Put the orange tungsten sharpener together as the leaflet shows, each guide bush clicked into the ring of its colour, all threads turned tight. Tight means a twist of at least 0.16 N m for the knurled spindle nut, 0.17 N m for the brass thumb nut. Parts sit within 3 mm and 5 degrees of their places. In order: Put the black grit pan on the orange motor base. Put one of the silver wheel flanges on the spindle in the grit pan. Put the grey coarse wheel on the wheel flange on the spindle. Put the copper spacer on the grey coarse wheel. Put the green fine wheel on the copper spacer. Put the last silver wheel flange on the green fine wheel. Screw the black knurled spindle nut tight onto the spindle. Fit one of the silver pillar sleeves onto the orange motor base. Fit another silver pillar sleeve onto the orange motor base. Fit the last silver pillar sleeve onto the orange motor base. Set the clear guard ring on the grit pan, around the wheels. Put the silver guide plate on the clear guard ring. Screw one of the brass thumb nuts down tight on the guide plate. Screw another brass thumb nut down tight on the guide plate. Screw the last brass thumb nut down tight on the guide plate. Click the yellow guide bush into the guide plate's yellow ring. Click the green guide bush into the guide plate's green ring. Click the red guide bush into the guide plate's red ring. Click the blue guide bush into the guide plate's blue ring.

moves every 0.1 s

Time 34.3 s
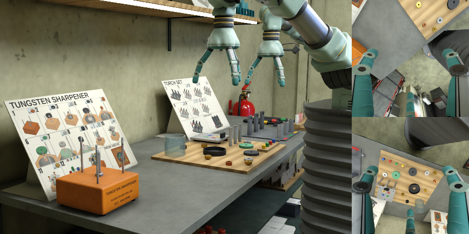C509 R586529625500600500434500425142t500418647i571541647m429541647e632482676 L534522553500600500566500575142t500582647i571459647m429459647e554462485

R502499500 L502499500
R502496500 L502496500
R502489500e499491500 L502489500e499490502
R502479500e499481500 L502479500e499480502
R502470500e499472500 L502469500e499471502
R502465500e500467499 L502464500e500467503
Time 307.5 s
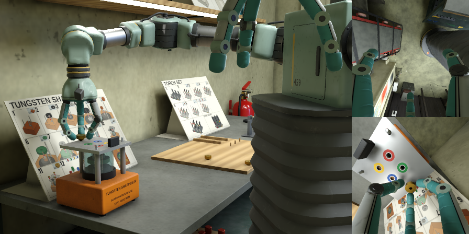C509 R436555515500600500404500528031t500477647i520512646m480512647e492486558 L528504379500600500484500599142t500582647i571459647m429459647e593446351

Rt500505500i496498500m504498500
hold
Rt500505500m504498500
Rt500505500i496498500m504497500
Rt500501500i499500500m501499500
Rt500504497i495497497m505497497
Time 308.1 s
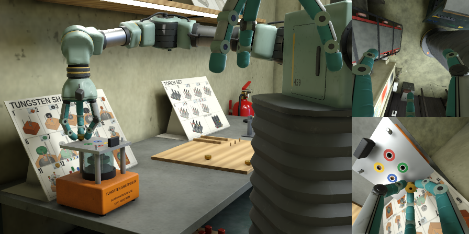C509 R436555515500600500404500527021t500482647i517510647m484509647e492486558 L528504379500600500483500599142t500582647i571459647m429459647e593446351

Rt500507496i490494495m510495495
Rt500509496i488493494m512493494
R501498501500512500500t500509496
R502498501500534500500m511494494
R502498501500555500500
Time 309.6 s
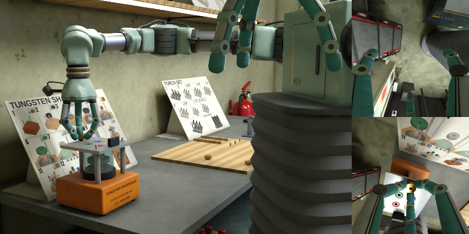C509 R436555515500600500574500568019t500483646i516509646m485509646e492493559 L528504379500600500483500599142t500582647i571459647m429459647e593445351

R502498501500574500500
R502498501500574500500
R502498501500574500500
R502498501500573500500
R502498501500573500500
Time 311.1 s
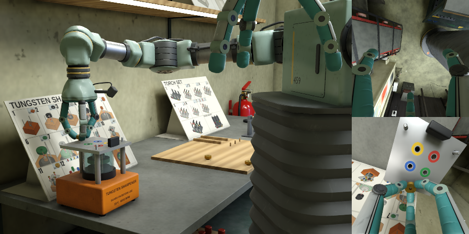C509 R436556515500600500430500428018t500484646i516509646m485509646e492505558 L528504379500600500484500599142t500582647i571459647m429459647e593445351

R502498501500561500500
R502498501500539500500
hold
hold
hold
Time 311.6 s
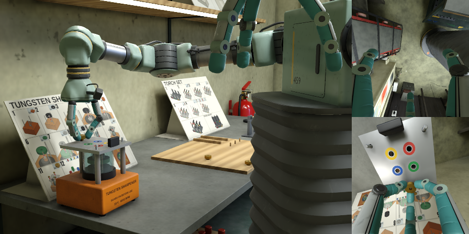C509 R436556515500600500403500476018t500484646i516509646m485509646e492508557 L528504379500600500483500599142t500582647i571459647m429459647e593445351

hold
Rt500506497i492496496m507495496
Rt500499500i499500500m501500500
Rt500498500i501501500m499501500
Rt500497500i502501500m498501500
R501499501t500497500i503501500m497501500
hold
Rt500498500m498501500
Rt500498500
R501499501500488500500t500498500m499501500
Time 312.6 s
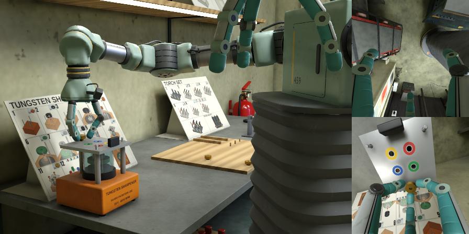C509 R436555515500600500403500475028t500478646i520511646m481511647e492508557 L528504379500600500484500599142t500582647i571459647m429459647e593445351

R502499501500466500500i500501500
R502498501500445500500
R502498501500432500500
R501498501500428500500
R501499501499427500500i501500500
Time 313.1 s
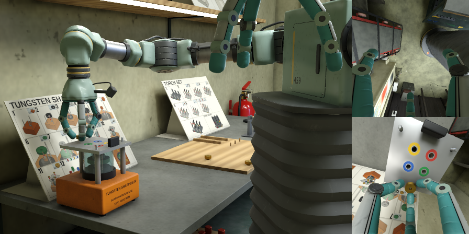C509 R437555515500600500440500420030t500477646i520512646m480512647e492504558 L528504379500600500483500599142t500582647i571459647m429459647e593445351

R501499501499427500500
R501499501500427500500
R501499501500427500500
R501498501500427500500
R502499501500427500500
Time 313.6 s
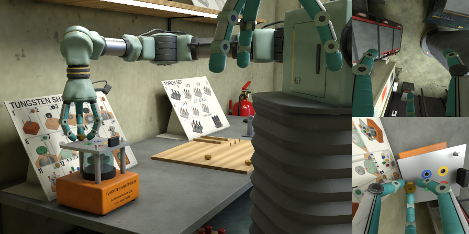C509 R436556515500600500538500407030t500477646i521512647m480512647e492499559 L528504379500600500484500599142t500582647i571459647m429459647e593445351

R501498501500427500500
R502499501500427500500e499495497
R501498501500427500500
R502499501499427500500
R501499501500426500500
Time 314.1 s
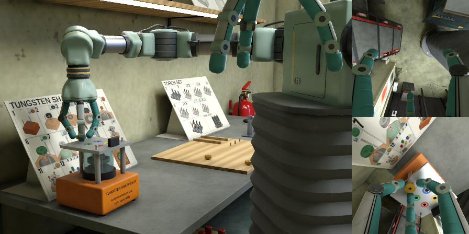C509 R436556515500600500599500484030t500477646i521512647m480512647e492496559 L528504379500600500484500599142t500582647i571459647m429459647e593445351

R501498501500426500500
R501498501500426500500
R501498501500427500500
R502498501499427500500
R502499501500427500500
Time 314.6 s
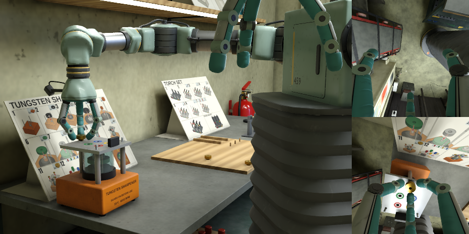C509 R436555515500600500565500576030t500477646i521512647m480512647e492491558 L528504379500600500484500599142t500582647i571459647m429459647e593445351

R502499501500427500500
R501499501500427500500
R501499501500427500500
R501499501499427500500
R501499501500427500500
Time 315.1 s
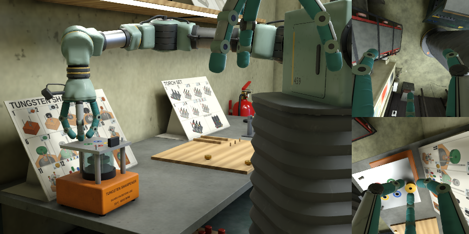C509 R436555515500600500478500598030t500477646i521512647m480512647e492488558 L528504379500600500484500599142t500582647i571459647m429459647e593445351

R501499501500426500500
R502499501500426500500
R501498501500439500500
R502498501500461500500
hold
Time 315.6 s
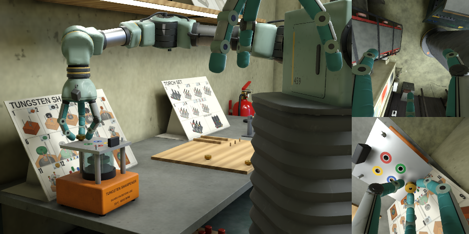C509 R436555515500600500405500533030t500477646i521512647m480512647e492486558 L528504379500600500484500599142t500582647i571459647m429459647e593445351

hold
Rt500504500i496498500m504497500
hold
Rt500504500i496498500m504497500
Rt500504500i496497500m505497500
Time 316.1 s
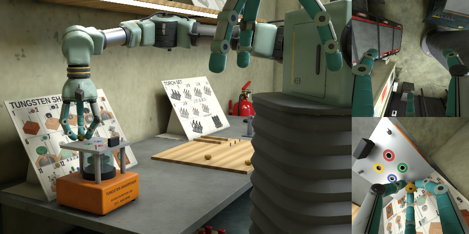C509 R436555515500600500404500528022t500481646i517510647m484509647e492486558 L528504379500600500484500599142t500582647i571459647m429459647e593445351

Rt500504500i496497500
Rt500502499i496498498m504498498
Rt500506497i490495495m510494494
Rt500511494i485491491m516491490
R501499501500512500500t500512494i484491490m516491490
R501499501500534500500
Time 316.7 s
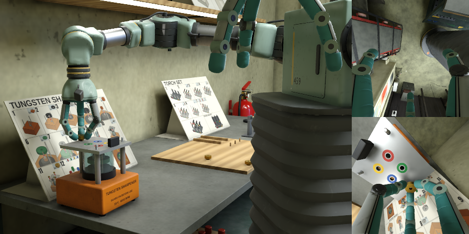C509 R436556515500600500406500534018t500483646i516508646m486508646e492486558 L528504379500600500484500599142t500582647i571459647m429459647e593445351

R501498501500555500500i484492491e499510498
R501498501500568500500
R501498501500572500500i484493492
R501498501500573500500
R501498501500574501500
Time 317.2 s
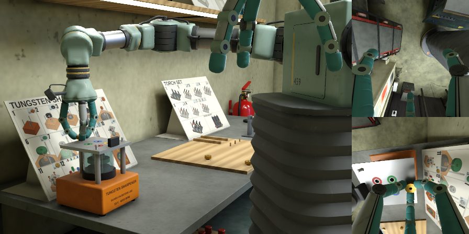C509 R436556515501600500471500596018t500483646i516508646m486508646e492489558 L528504379500600500484500599142t500582647i571459647m429459647e593445351

R502498501500574501500
R502499501500574501500
R502499502500573500500
R501499502500573500500
R502498502500574500500m514491492
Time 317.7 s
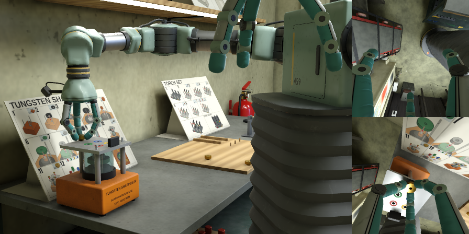C509 R436556515500600500567500574018t500483646i516508646m486508646e492492559 L528504379500600500483500599142t500582647i571459647m429459647e593445351

R502498502500574500500
R502498502500574500500
R502499501500573500500
R502499501500573500500
R502498501500574500500
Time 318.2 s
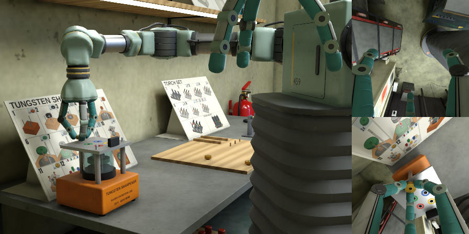C509 R436556515500600500598500481018t500482646i515508646m485508646e492494559 L528504379500600500483500599142t500582647i571459647m429459647e594445351

R502498501500574500500
R502499501500574500500e499513496 Le497499501
R502499501500573500500i485494492
R502499501500573500500
R502498501500573500500
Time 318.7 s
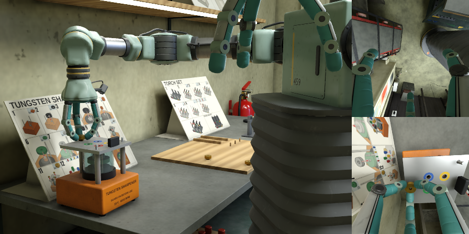C509 R436556515500600500534500406018t500483646i515509646m485508646e492499559 L528504379500600500484500599142t500582647i571459647m429459647e594445351

R502498501500574500500
R502498501500574500500
R502499501500574500500
R502499501500573500500
R502498501500573500500
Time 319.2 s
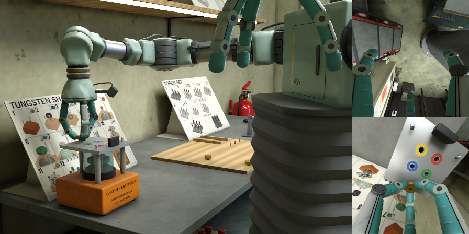C509 R436556515500600500437500422018t500483646i515509646m485508646e492503558 L528504379500600500484500599142t500582647i571459647m429459647e594445351

R502498501500573500500e498515491
R502498501500561500500
R502498500500540500500
hold
hold
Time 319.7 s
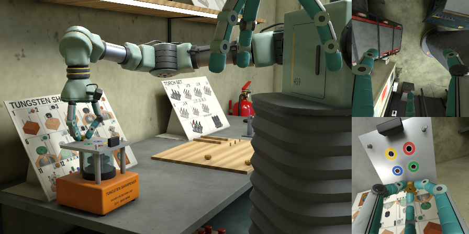C509 R436556515500600500403501477018t500483646i515509646m485508646e492507557 L528504379500600500484500599142t500582647i571459647m429459647e594445351

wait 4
Rt500506497i492496496m508496496
Rt500501500i500499500m501500500
R501498501t500498500i501501500m499501500
Rt500497500i502501500m498501500
R501499501t500497500i503502500m498501500
hold
Rt500499500m498501500
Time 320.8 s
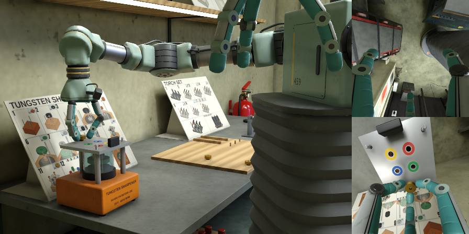C509 R436556515500600500403500477027t500479646i519511646m482510647e492507557 L528504379500600500483500599142t500582647i571459647m429459647e593445351

Rt500499500m498502500
R502499501500488500500t500498500i501500500
R502499501500466500500
R501499501499444500500
R501499501499432500500
R501498501499428500500
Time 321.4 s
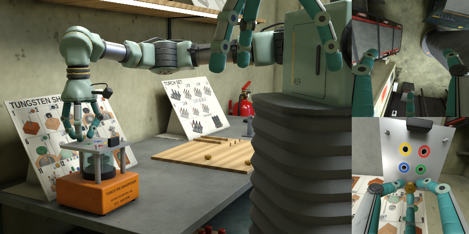C509 R436556515500600500425500434030t500477646i520511647m480512647e492505558 L528504379500600500483500599142t500582647i571459647m429459647e593445351

R501498502500427500500
R501498501500426500500
R501499501500426500500
R502499501500427500500
R502499501500427500500
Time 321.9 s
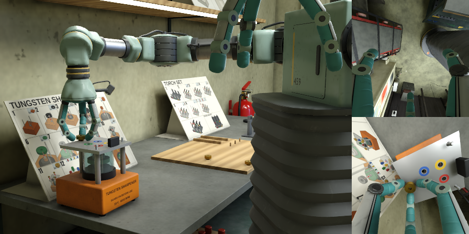C509 R436556515500600500518500402030t500477646i520511647m480512647e492500558 L528504379500600500484500599142t500582647i571459647m429459647e593445351

R502498501499427500500
R501499501499426500500
R501498501499426500500
R501499501500427500500
R501498501500427500500
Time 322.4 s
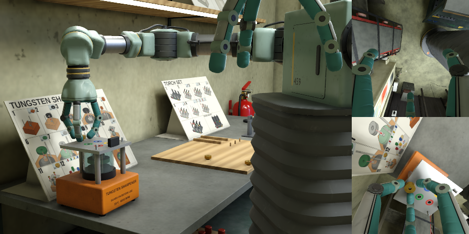C509 R436556515501600500593500464030t500477646i520511647m480512647e492495559 L528504379500600500484500599142t500582647i571459647m429459647e593445351

R501499501500427500500
R502499501500426500500
R502499501499426500500e499498497
R502498501499426500500
R501499502499427500500
